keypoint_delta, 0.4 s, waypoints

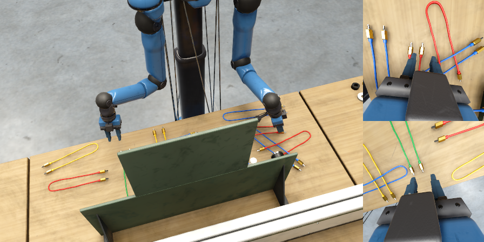R -400 1340 848, 2 96 -26, -100 0 -7, 37. L 414 1399 923, 34 94 0, 0 0 -100, 37. Base. Camera 1473, -5 82 57, 100 6 0

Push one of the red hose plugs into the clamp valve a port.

R500500500 L512510508504498500502498500 B500500500
